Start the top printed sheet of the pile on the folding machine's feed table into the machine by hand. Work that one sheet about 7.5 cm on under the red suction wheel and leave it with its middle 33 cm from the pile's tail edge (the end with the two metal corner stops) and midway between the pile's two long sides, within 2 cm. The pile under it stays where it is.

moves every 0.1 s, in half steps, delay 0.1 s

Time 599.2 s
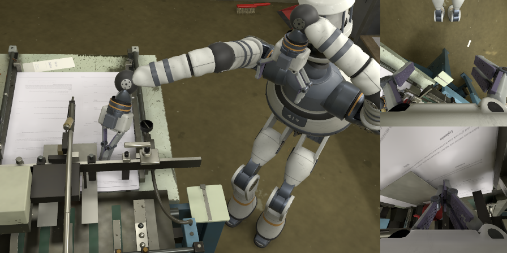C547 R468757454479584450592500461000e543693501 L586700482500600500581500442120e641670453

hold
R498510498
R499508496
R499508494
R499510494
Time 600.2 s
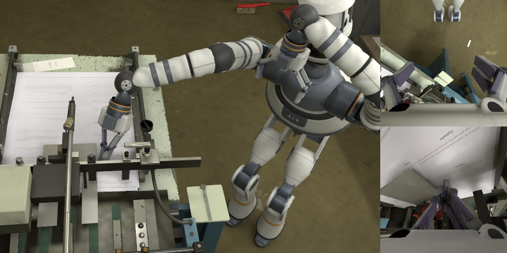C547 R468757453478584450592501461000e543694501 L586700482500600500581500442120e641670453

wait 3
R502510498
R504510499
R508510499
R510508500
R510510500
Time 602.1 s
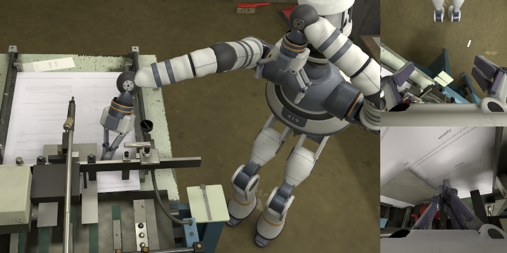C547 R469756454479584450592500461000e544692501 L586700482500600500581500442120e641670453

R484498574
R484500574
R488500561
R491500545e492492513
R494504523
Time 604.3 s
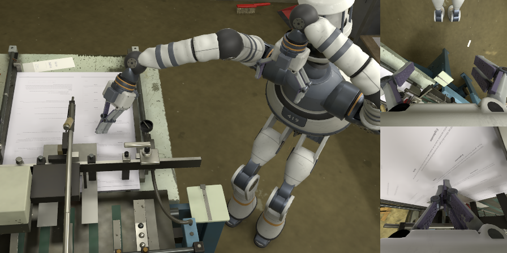C547 R461755480459582461570501429000e548686503 L586700482500600500581500442120e641670453

R464502496498538502500
R462502496498538502500
R462502496499538504500
R462502494499540504500
R465500492497540504500
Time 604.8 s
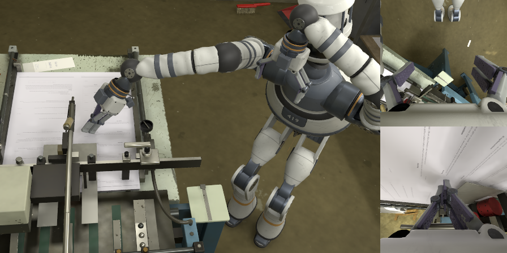C547 R451756479446581475542501409000e547695498 L586700482500600500581500442120e641670453

R464500494497536504500
R470502495497530504500
R478502497497522504500
R488506498498512502500
R496508499
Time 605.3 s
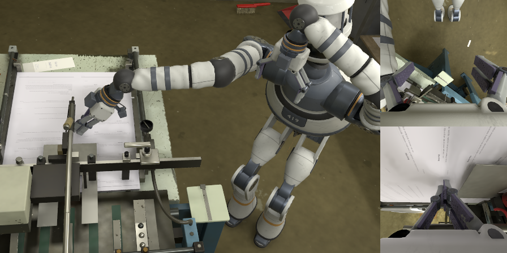C547 R444756478440579489517499402000e545703496 L586700482500600500581500442120e641670453

R500512500
R500510498500500502500
hold
R500506500
hold
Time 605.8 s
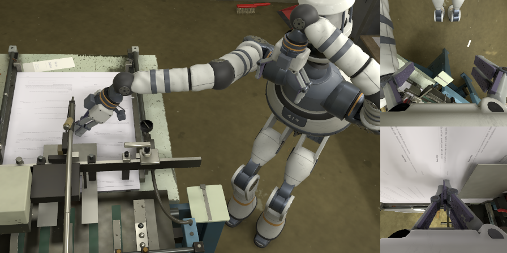C547 R444757478439579489517499401000e545704495 L586700482500600500581500442120e641670453

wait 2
R500508500
hold
R502508502
R503508505
hold
R504510503
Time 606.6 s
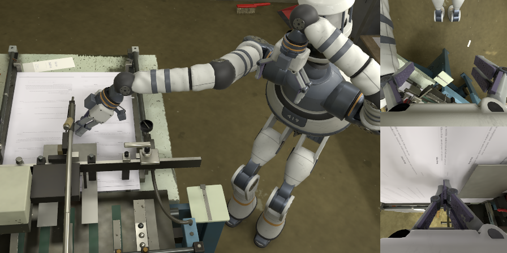C547 R444757478439578489517499401000e545703495 L586700482500600500581500442120e641670453

hold
R502510498
R503508496
R503510496
R503510494
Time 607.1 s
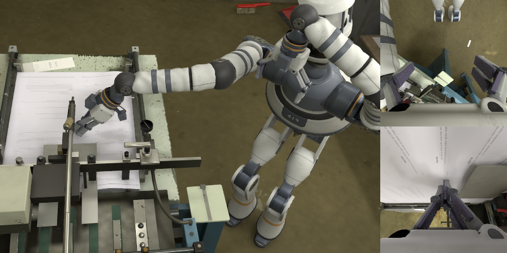C547 R444757478439578489516499401000e546703495 L586700482500600500581500442120e641670453

R503510494
R503508494
hold
R501510496
R498510498
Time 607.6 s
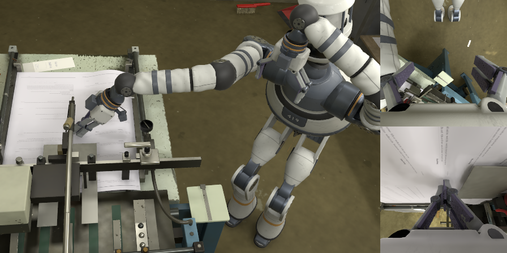C547 R445757477439578489516499401000e546704495 L586700482500600500581500442120e641670453

R494510497
R492510497
R490510496
R492510497
R494508497
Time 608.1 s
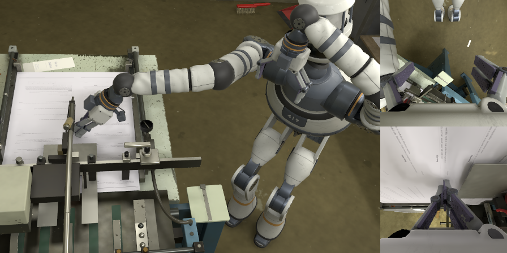C547 R444757476439579489517499401000e544705495 L586700482500600500581500442120e641670453

hold
R498508498
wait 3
R498502500
R502496500502498498500
R519492505502486498500
R541492508502470498500
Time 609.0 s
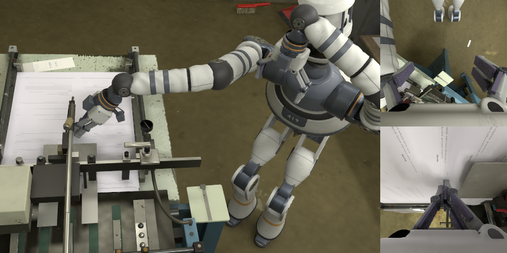C547 R444757476440579489518500402000e545703495 L586700482500600500581500442120e641670453

R557494511500462498500
R559498511503462496500
R558498507503462496500e524446518
R557498501505462497500
R553498486503460496500
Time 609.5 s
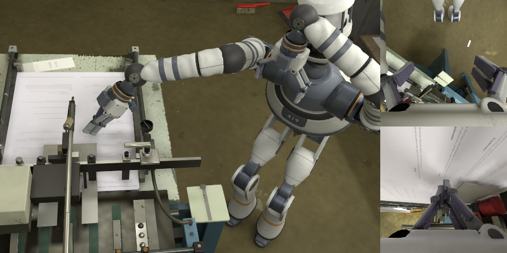C547 R457755478447580472547501412000e553688499 L586700482500600500581500442120e641670453

R547500469503460494500
R533502457503462494500
R522502447503462496500
R515502444503460496500
R511502443503460496500
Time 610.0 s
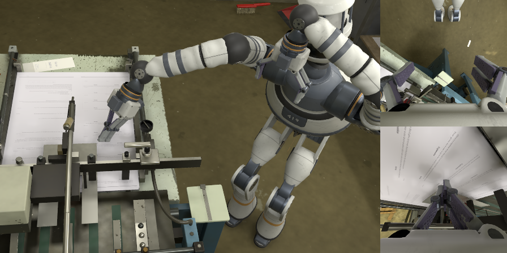C547 R467756469461582459574501433000e551685502 L586700482500600500581500442120e641670453

R509502441503462496500
R507502442500464498500
R505500452500468498500
R503502468500476498500
R502506484
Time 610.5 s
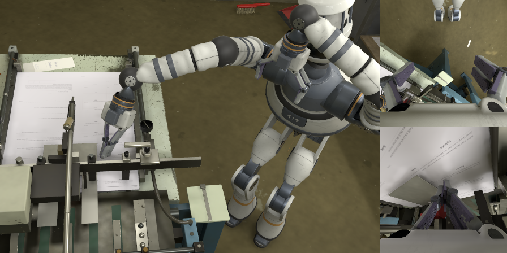C547 R468756455477584451591501459000e543690503 L586700482500600500581500442120e641670453

R501510494
R500510500
R500510500
hold
hold
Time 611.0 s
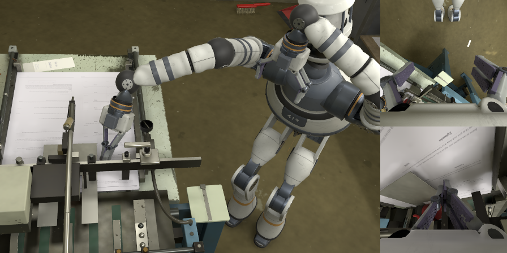C547 R469757454479584450592501461000e543691503 L586700482500600500581500442120e641670453

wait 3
R498508500
R496508499
hold
R494508499500500500500
R494508499
hold
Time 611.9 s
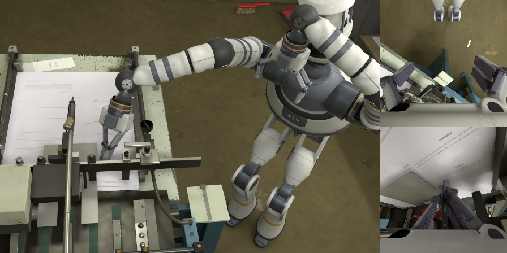C547 R468757454479584450592500462000e542692503 L586700482500600500581500442120e641670453

hold
R498508498
hold
R499508496
R499508494
R499508492
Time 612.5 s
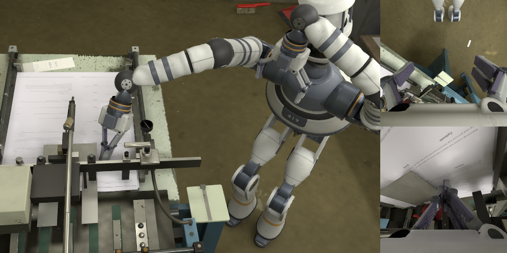C547 R468757454479584450592500462000e542692503 L586700482500600500581500442120e641670453

hold
R501510494
hold
hold
hold
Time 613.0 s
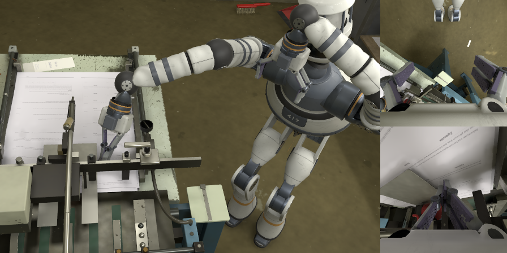C547 R468757453479584450592501462000e542692503 L586700482500600500581500442120e641670453

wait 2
R505508497
R507508497
R509508497
R508510499
R506508499
hold
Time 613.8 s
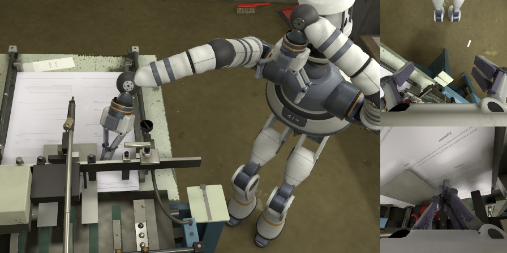C547 R469757453478584450592501461000e543691503 L586700482500600500581500442120e641670453

R503508496
hold
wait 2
R503502496
R503494496
R502492502
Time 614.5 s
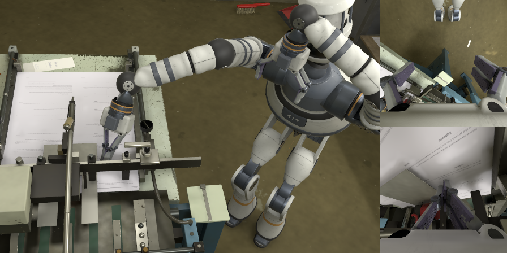C547 R469757452479584450592501462000e543691502 L586700482500600500581500442120e641670453

R499492508
R499502508
R500510502
R500512500
R500510500
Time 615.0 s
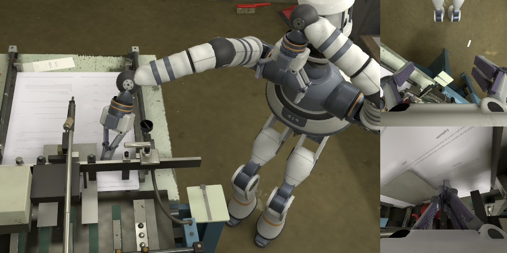C547 R469757453479584450592501462000e543691503 L586700482500600500581500442120e641670453

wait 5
R500508502
R496508499
R494508499
R492508501
hold
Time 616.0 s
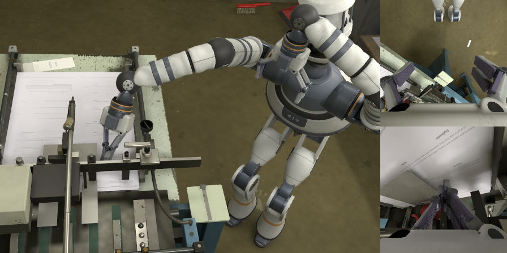C547 R469757453479584450592500462000e542691503 L586700482500600500581500442120e641670453

R494508499
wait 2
R498508498
hold
R499508496
R499508494
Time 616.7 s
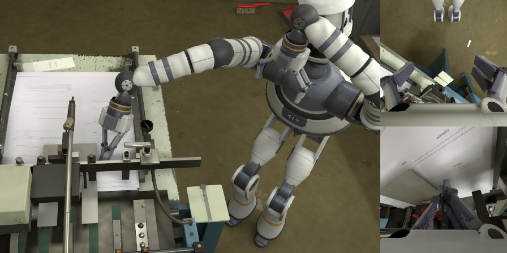C547 R468757453479584450592500462000e542692503 L586700482500600500581500442120e641670453

R501508494
R501508494
R501508494
hold
hold
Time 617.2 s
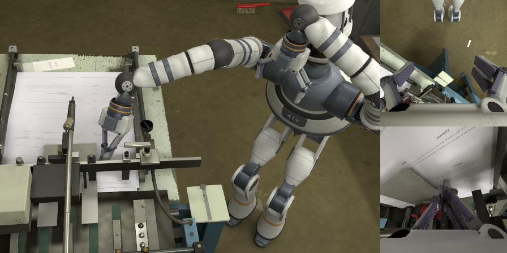C547 R468757452479584450592501462000e542692503 L586700482500600500581500442120e641670453

hold
R502510498
R506508499
R509508497
R510508500
R508508499
R506508499
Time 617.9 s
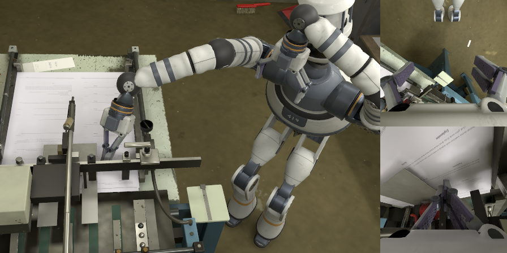C547 R470757452478584450592501461000e544691503 L586700482500600500581500442120e641670453

hold
R503508496
R501508496
hold
hold
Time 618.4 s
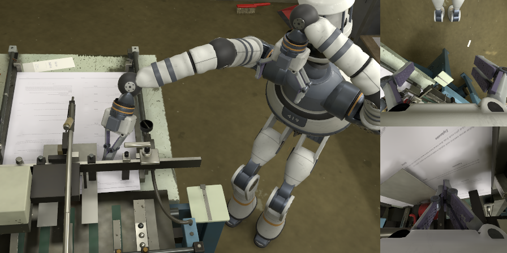C547 R470757452479584450592501461000e544691502 L586700482500600500581500442120e641670453

hold
R498508498
R496508497
R494508497
R492508497
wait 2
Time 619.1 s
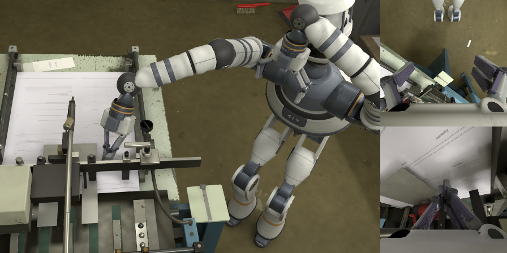C547 R470757451479584450592500462000e543692502 L586700482500600500581500442120e641670453

hold
R498502500
R498494502
R495492509
R493492517
R496502516
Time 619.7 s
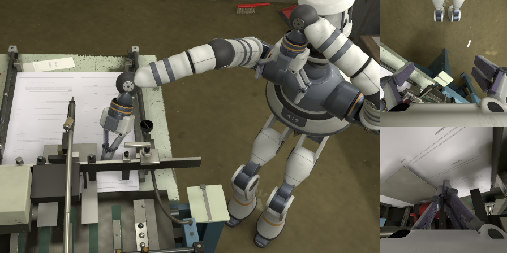C547 R469756453479584450592501462000e543691503 L586700482500600500581500442120e641670453

R497508508
R500512502
R500510500
hold
R500508500
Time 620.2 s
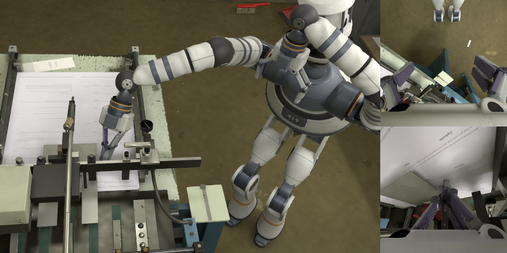C547 R468757454479584450592501462000e542690504 L586700482500600500581500442120e641670453

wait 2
R498508500
R496508499
R494508499
hold
R494508499
hold
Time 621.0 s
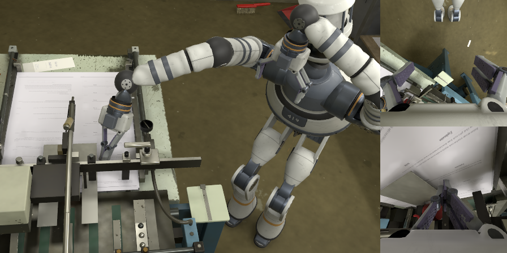C547 R468757454479584450592500462000e541691504 L586700482500600500581500442120e641670453

hold
R500508500
R502508500
hold
R504508499
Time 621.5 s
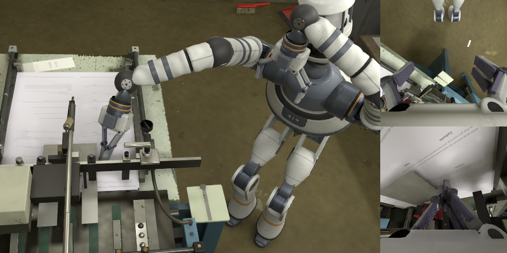C547 R468757454479584450592500461000e542691504 L586700482500600500581500442120e641670453

hold
hold
R500508500
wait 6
R498508500
hold
R496508499
hold
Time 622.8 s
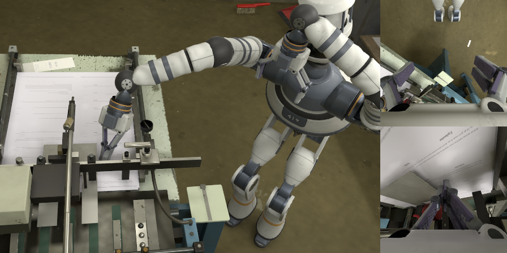C547 R468757454479584450592500462000e542691504 L586700482500600500581500442120e641670453

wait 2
R498508498
hold
R499508496
R499508494
hold
R501508494
R501508494
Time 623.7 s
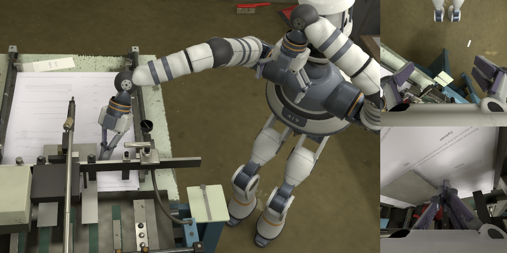C547 R468757453479584450592500461000e541691504 L586700482500600500581500442120e641670453

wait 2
R501508496
hold
R501508494
hold
R501508494
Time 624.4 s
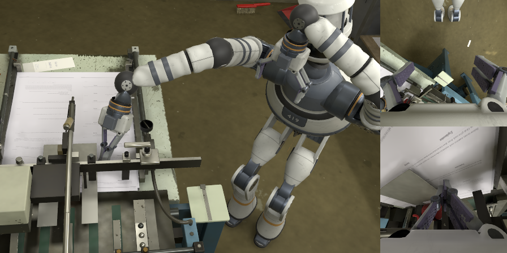C547 R468757453479584450592501461000e542692503 L586700482500600500581500442120e641670453

hold
R501508494
hold
hold
hold
